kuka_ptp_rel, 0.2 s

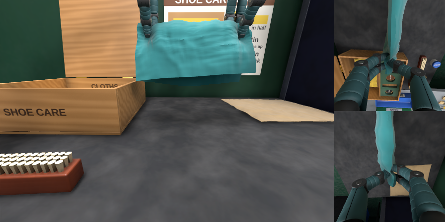R joints 142 68 -88 100 115 -94 63, 499 -153 198, 0 -1 -100, 100 0 0, 0, tips 0 -5 140, 12 5 145, -12 7 144. L joints 134 49 -71 90 -72 102 -106, 504 40 201, 0 0 -100, -100 0 0, 0, tips 0 3 141, 12 -7 145, -12 -7 145. Torso joints 328. Base. Head 0 17. Camera 182 0 125, 96 0 -29, 0 -100 0

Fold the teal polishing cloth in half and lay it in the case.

R: PTP_REL {A1 0.64, A2 0.37, A3 1.13, A4 4.10, A5 1.03, A6 0.30, A7 4.03}
L: PTP_REL {A1 -0.02, A2 2.62, A3 0.89, A4 5.67, A5 1.57, A6 -0.24, A7 3.35}
